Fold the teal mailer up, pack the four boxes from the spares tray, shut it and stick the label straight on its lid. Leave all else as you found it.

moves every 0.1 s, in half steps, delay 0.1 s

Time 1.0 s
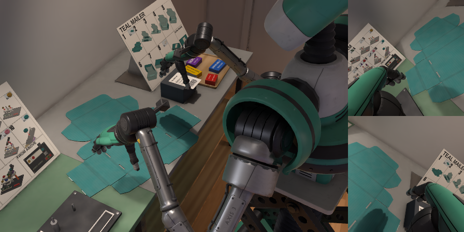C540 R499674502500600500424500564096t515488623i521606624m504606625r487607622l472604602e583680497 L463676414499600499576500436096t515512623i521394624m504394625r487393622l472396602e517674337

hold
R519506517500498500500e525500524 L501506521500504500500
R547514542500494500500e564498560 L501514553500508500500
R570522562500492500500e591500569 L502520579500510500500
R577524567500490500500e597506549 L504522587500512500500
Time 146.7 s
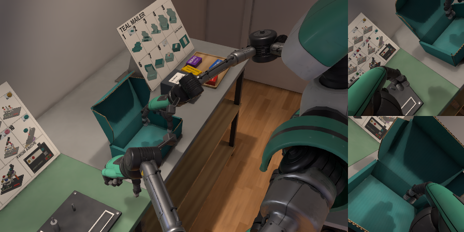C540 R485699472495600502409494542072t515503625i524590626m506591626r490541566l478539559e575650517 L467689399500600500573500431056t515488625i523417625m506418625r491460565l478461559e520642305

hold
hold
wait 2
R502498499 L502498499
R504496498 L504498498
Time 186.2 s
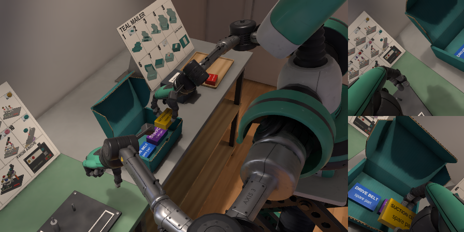C540 R490692472501600500413500550039t516518624i523571625m507572625r490543556l478542551e559649532 L454689407500600500575500434056t515488625i523417625m506418625r491460565l478461559e518632320

R427532449e455510442
R417546477e465514448
R436566497t500522495e485522465
R469578505
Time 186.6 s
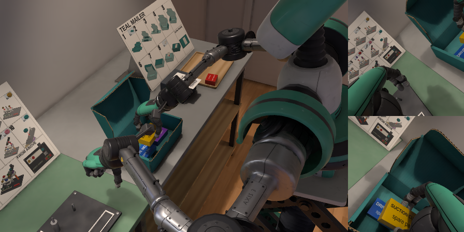C540 R476698461501600501411500545039t516518624i523571625m507572625r490543556l478542551e548650520 L454689407500600500575500434056t515488625i523417625m506418625r491460565l478461559e518632320

R492564506
R501542506
R502528504
R501526502
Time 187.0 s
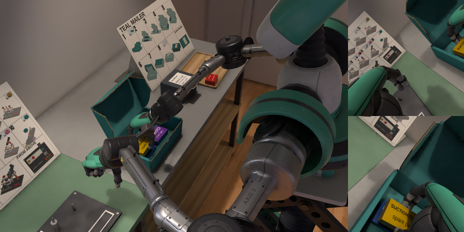C540 R472711461500600500411500545039t515518624i523571625m507572625r490543556l478542551e549656517 L454689407500600500575500434056t515488625i523417625m506418625r491460565l478461559e518632320

R500516500
hold
hold
hold
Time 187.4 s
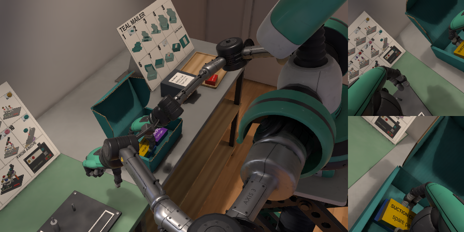C540 R472714461499600500411499545040t515517624i523571625m507572625r490543556l478542551e549657516 L454689407500600500575500434056t515488625i523417625m506418625r491460565l478461559e518632320

Rt500511498i500495499m500494498
Rt501500500i500500501m500499500
Rt500499500i500501500m500501500
Rt500499500i500502500m500502500
Rt500499500i500502499m500502500
Rt500498500i500503500m500503500
Rt500492500i500510500m500509500r500499504l500499503
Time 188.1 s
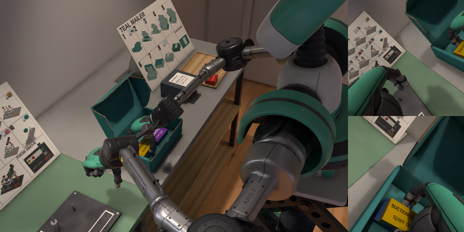C540 R472714461500600500411500545044t515515624i524574625m507575625r490543556l478542551e549657516 L454689407500600500575500434056t515488625i523417625m506418625r491460565l478461559e518632320

Rt500489500i500513500m500513500r500499503
Rt500493500i500511500r500498507l501498506
Rr500499504
Rl500500503
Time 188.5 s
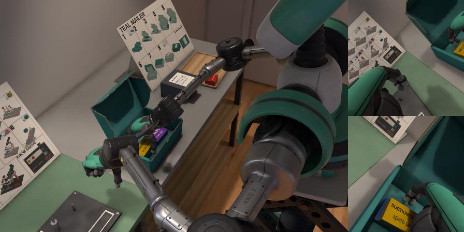C540 R472714461500600500411500545066t515506624i524587625m507587625r490541561l478540555e549657516 L454689407500600500575500434056t515488625i523417625m506418625r491460565l478461559e518632320

Rr500500502l500500502
R500484500r500500502l500500502
R500456500r500500502
R512432501r500500502e497468515
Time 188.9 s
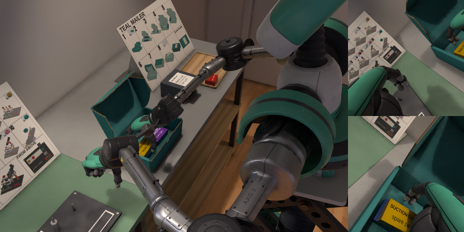C540 R472712461500600500411500545067t515506624i524587626m507588625r490541564l478539558e549657516 L454689407500600500575500434056t515488625i523417625m506418625r491460565l478461559e518632320

R531420500l501500501
R555426501
R576440508
R579458532
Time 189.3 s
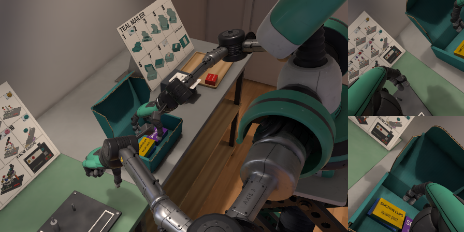C540 R480697462499600500411499545067t515506624i524587626m507588625r490541565l479539560e550651521 L454689407500600500575500434056t515488625i523417625m506418625r491460565l478461559e518632320

R567474565499498498500e558484569
R554486589e575484576
R550492598501498497500e585484574
R552494597501498497500e591486568
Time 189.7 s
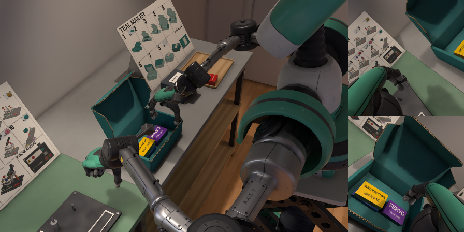C540 R493692476499600500410499544067t515506624i524587626m507588625r490541566l479539560e561649534 L454689407500600500575500434056t515488625i523417625m506418625r491460565l478461559e518632320

R551492595e596482561
R548490595500498500500
R548488594
R551492595499498498500
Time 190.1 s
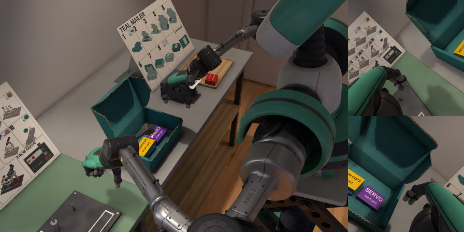C540 R503690495499600500410499543067t515506624i524587626m507588625r490541566l479539560e581645547 L454689407500600500575500434056t515488625i523417625m506418625r491460565l478461559e518632320

R551490595
R549492596500496500500
R547494597500494500500
R545494598500492500500
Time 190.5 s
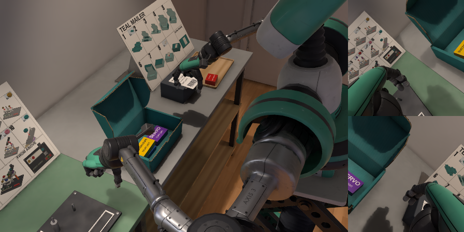C540 R513689515500600500409500541067t515506624i524587626m507588625r490541566l479539560e605641553 L454689407500600500575500434056t515488625i523417625m506418625r491460565l478461559e518632320

R545494598500492500500
R545496598502490499500
R545496598502490499500
R545494598500490500500
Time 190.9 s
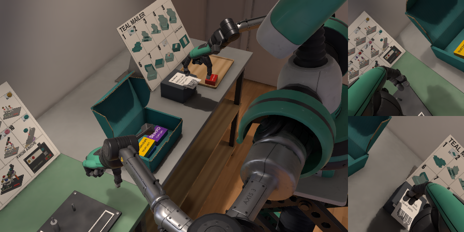C540 R522688535500600501406500534067t515506624i524587626m507588625r490541566l479539560e626635551 L454689407500600500575500434056t515488625i523417625m506418625r491460565l478461559e518632320

R545494598500492500500
R544504596500492500500
R543518593500490500500
R541534589500490500500
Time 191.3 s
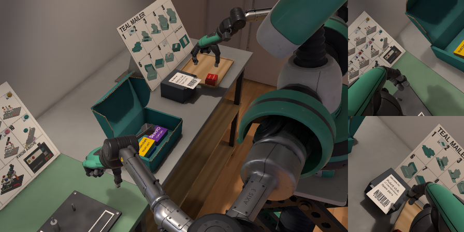C540 R531688555500600500404500528067t515506624i524587626m507588625r490541566l479539560e638630547 L454689407500600500575500434056t515488625i523417625m506418625r491460565l478461559e518632320

R539546586500492500500
R531542565500494500500
R516522532
R504506507
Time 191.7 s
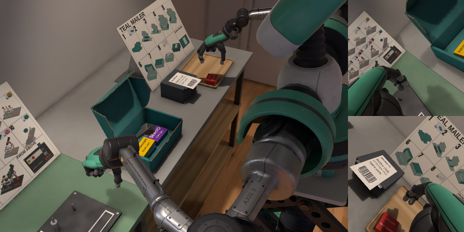C540 R538696571500600500403500523067t515506624i524587626m507588625r490541566l479539560e641629545 L454689407500600500575500434056t515488625i523417625m506418625r491460565l478461559e518632320

hold
hold
hold
R504542503500510500500t500499500i500501500m500501500
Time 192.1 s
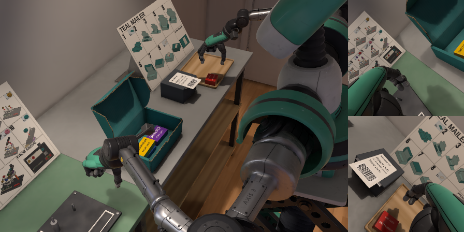C540 R538697571500600500403500523067t515506624i524587626m507588625r490541566l479539560e641629545 L454689407500600500575500434056t515488625i523417625m506418625r491460565l478461559e518632320

R505582506500518500500
R505586504500514500500
R504562503
R502540499
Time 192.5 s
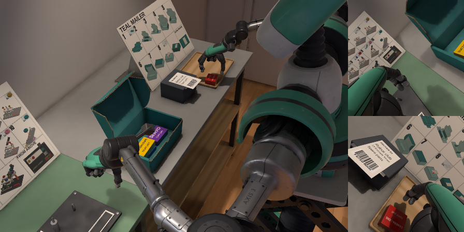C540 R538710572500600500405500531068t515505624i524588626m507589625r490541566l479539560e639631546 L454689407500600500575500434056t515488625i523417625m506418625r491460565l478461559e518632320

R502528499
R500524500
R500522500
R500514500
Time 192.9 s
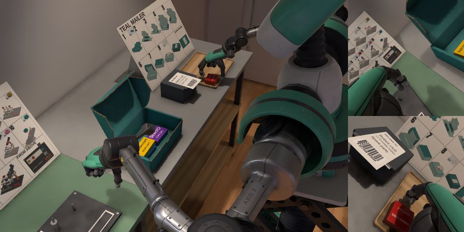C540 R539717572500600500405500531068t515505624i524588626m507589625r490541566l479539560e637633547 L454689407500600500575500434056t515488625i523417625m506418625r491460565l478461559e518632320

hold
hold
hold
Rt500506500i500495500m500494500
Rt500512500i500489500m500489500
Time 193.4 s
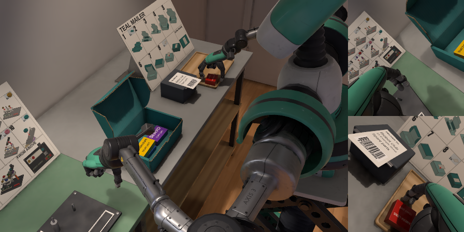C540 R539718572500600500405500531068t515505624i524588626m507589625r490541566l479539560e637633548 L454689407500600500575500434056t515488625i523417625m506418625r491460565l478461559e518632320

Rt500512500i500489500m500488500
Rt500511500i500488500m500488500
Rt500510500i500488500m500488500
Rt500509500i500494500m500495500
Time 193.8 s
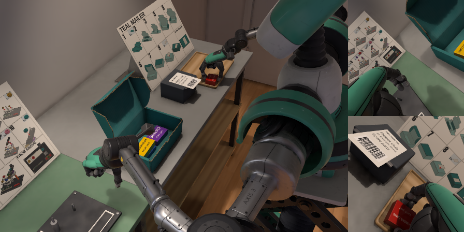C540 R539718572500600500405500531042t515517624i524575626m507575625r490541566l479539560e637633548 L454689407500600500575500434056t515488625i523417625m506418625r491460565l478461559e518632320

Rt500503499i500499499m499499499
Rt501512498i499496499m499497498r500500498l500500498
Rt502520496i499491498m499492497r500500497
Rt502521495i499490498m500491497l501500497
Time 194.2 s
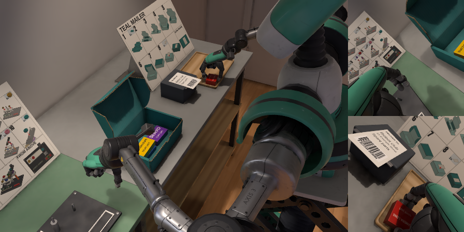C540 R539718572500600500405500531041t515518624i524574626m506574625r490541565l479539559e637633548 L454689407500600500575500434056t515488625i523417625m506418625r491460565l478461559e518632320

R500486500t502522495i499487498m500488497r500500497
R500464500i499487497r500500497l501500498
R500434500l500500498
R500410500r500500497l500500498
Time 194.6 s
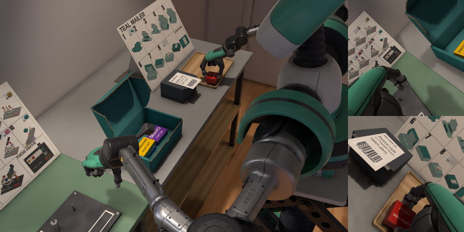C540 R539713572500600500405500531039t515519624i524574626m506574625r490541561l479539556e638632547 L454689407500600500575500434056t515488625i523417625m506418625r491460565l478461559e518632320

R497400495
R493406486r500501497l500501498
R484430463499502498500
R468462433499504498500
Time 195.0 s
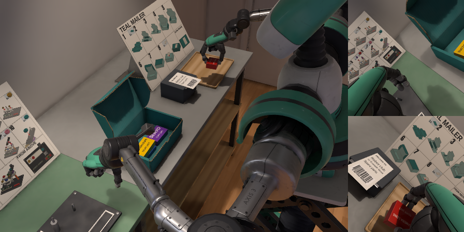C540 R538694570499600500405499531039t515519624i524573625m507573625r490541558l479540553e642628545 L454689407500600500575500434056t515488625i523417625m506418625r491460565l478461559e518632320

R456484410500506500500r500501498l500501498
R453492403500506500500
R455492402500506500500
R456492404500506500500r499501499l500501499
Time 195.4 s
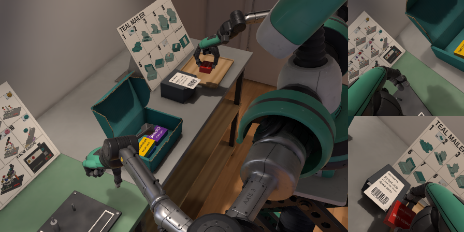C540 R529690552500600501406500535039t515519624i524573625m507573625r490542556l478541551e638630547 L454689407500600500575500434056t515488625i523417625m506418625r491460565l478461559e518632320

R456492404500506500500
R456492404498506501500
R455492402498506501500e420530518
R455492402500504500500
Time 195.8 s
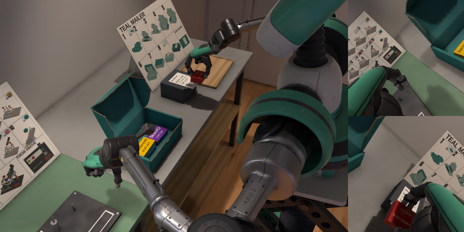C540 R520689532499600500408500540039t515519624i524573625m507573625r490543556l478542551e626636551 L454689407500600500575500434056t515488625i523417625m506418625r491460565l478461559e518632320

R454492405502504499500
R454498405499504498500
R454504405500504500500
R454512405
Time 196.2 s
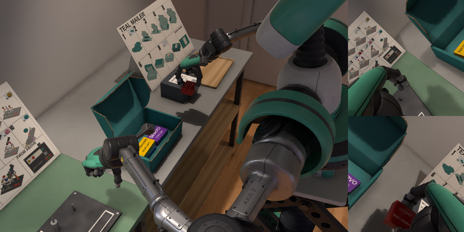C540 R511688512500600500410500543039t515519624i524573625m507573625r490543556l478542551e606643553 L454689407500600500575500434056t515488625i523417625m506418625r491460565l478461559e518632320

R452516406500502500500e392530472
R452516406e393526462
R449516414500502500500e401524456
R443522423e410524451
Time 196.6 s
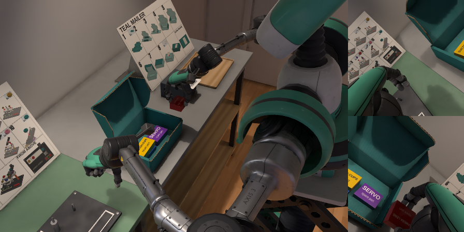C540 R501691493500600500410500544039t515519624i524573625m507573625r490543556l478542551e583650547 L454689407500600500575500434056t515488625i523417625m506418625r491460565l478461559e518632320

R432530445e424520451
R417538468e438518453
R427550488e460518464
R455564500e485522479
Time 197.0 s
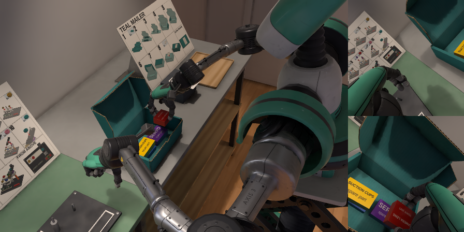C540 R486698482501600500410501544039t515519624i524573625m507573625r490543556l478542551e567654537 L454689407500600500575500434056t515488625i523417625m506418625r491460565l478461559e518632320

R485564505
R498548505
R502532504
R501526502
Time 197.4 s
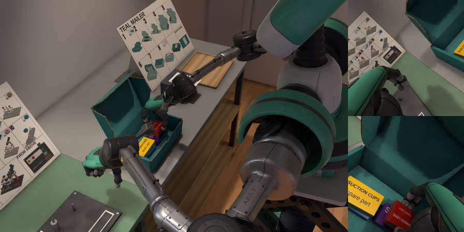C540 R483709483501600500410501544039t515519624i524573625m507573625r490543556l478542551e565659533 L454689407500600500575500434056t515488625i523417625m506418625r491460565l478461559e518632320

R501520502
hold
hold
R500500500
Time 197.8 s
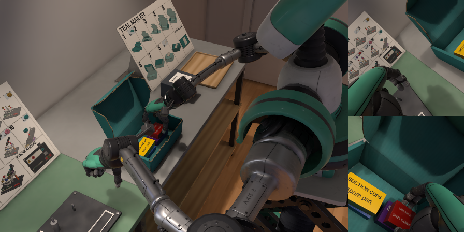C540 R482712483500600500410500544039t515519624i524573625m507573625r490543556l478542551e566660533 L454689407500600500575500434056t515488625i523417625m506418625r491460565l478461559e518632320

R500500500500500500500
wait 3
R500500500
hold
hold
Rt501521495i499489498m500490497
Rt500510498i499495499m500495498
Rt500499500i500501500m499500500
Rm500501500
Rt500499500i500502500m500502500
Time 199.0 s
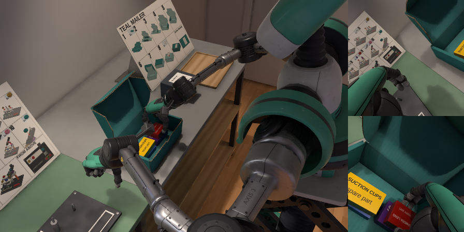C540 R482712483500600500410500544042t515517624i524574625m506574625r490543556l478542551e566660533 L454689407500600500575500434056t515488625i523417625m506418625r491460565l478461559e518632320

Rt500499500i500502500m500502500
Rt500497500i500503500m500503500
Rt500491500i500509500m500509500r500498503l500499501
Rt500490500i500512500m500512500r500498506l501497503
Rr500499505l501498506
Ri500505500r500501505l501499504
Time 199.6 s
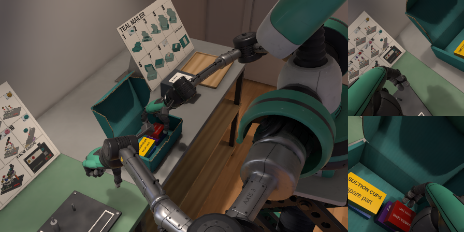C540 R482712483500600500410500544058t515509624i524583625m507583625r490541558l478541552e566660533 L454689407500600500575500434056t515488625i523417625m506418625r491460565l478461559e518632320

Rt500499500r500500505l500500502
R500498500l500500502
R500482500r500499503
R501456502
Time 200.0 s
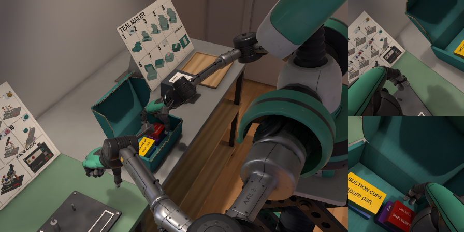C540 R482712483500600500410500544067t515506624i524588625m506588625r490541565l478540556e566660533 L454689407500600500575500434056t515488625i523417625m506418625r491460565l478461559e518632320

R519434502l500500502
R543426501
R567434509l501500501
R581448522l501500501e551474543
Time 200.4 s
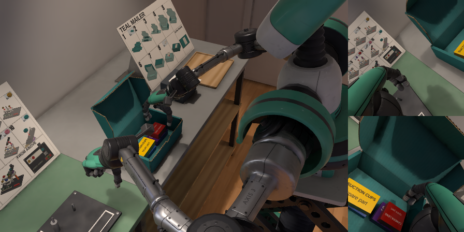C540 R486701483500600500410500544067t515506624i524588625m506588625r490540566l478540559e567657536 L454689407500600500575500434056t515488625i523417625m506418625r491460565l478461559e518632320

R578466548e570474550
R565480575e589474551
R554490594e605472548
R549490601499496498500
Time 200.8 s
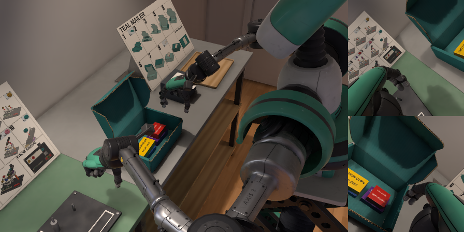C540 R501693492499600500410499544067t515506624i524588625m506588625r490540566l479540559e581652546 L454689407500600500575500434056t515488625i523417625m506418625r491460565l478461559e518632320

R544486603499486498500
R537480604502476499500
R533476604500470500500
R530476604500468500500
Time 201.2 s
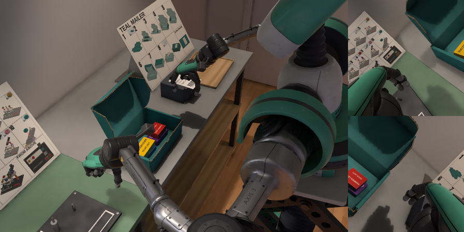C540 R510690513500600500407500536067t515506624i524588625m506588625r490540566l479540559e605644552 L454689407500600500575500434056t515488625i523417625m506418625r491460565l478461559e518632320

R522480579500476500500
R509490540
hold
R499500498
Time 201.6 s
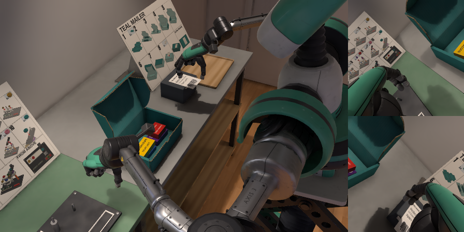C540 R514686529500600500402500520067t515506624i524588625m506588625r490540566l479540559e619638552 L454689407500600500575500434056t515488625i523417625m506418625r491460565l478461559e518632320

Rt500501500m500499500 Lt500501499i500501500
R473494500489496496500t500506500i500494500m500494500 L487494518503502492500t500495499i500505500m500505500
R428486500472492489500t500512500i500489500m500488500 L466484549506506477500t500496500
R392480499460490482500t500512500i500488500m500488500e380520503 L447478572508510467500t500495500i500505500
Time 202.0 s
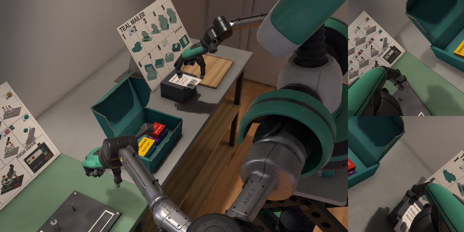C540 R513686529501600498402501519065t515507624i524587625m506586625r490540566l479540559e618639552 L453688408502600501574499433055t515488624i523419625m506418625r491460565l478461559e517634321

R381478495457488481500t500501500i499500500m500499500 L441478579509512464500t500496500i500504500m500505500
R384476496458488483500t501511499i499495500m500495499r500500499l500500499 L445478577509510464500t500496500i500504500m500505500
R391476497457488486500t500501500i500497500m500497500r501500500l500499500 L452476574510510466500t500496500i500504500
R404480497461490486500t500503500 L458478568507508470500t501492499i500503500m500503499
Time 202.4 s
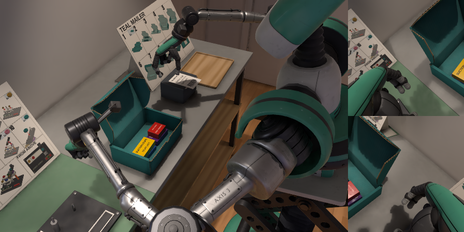C540 R490682527515594470402518508048t515516624i523579626m506578625r490540566l479540559e591643551 L443684423527596506567485428042t515482624i523424625m506425625r491460565l478461559e500650340

R418484497470492489500t500506499i500496499m500496499 L464482557505506475500t500499500i500501500m501500500
R428488499475494490500t501521495i499490498m500491497r499500498l501501498 L468486548505506479500t500494499i500503500m500504499
R439490500478496491500t500503500i500497500m500498500r499500500l500501500 L470486542506506481500t499502501i500500501m500499501
R466494499486498494500t500494501i501502500m500503501l500500501 L468486543505506479500
